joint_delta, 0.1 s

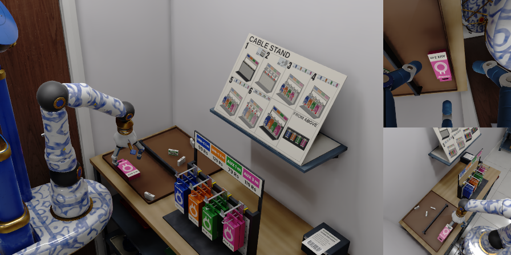R joints -43 -12 -40 138 8 46 -140, 337 57 156, 8 24 -97, -75 65 10, 91, tips 0 -54 147, 47 27 146, -46 27 147. Torso joints 477. Base. Camera -404 -1342 1290, 51 67 -54, 79 -61 0

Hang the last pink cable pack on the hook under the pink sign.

R451582523485494466427501t500500500i500500500m500500500
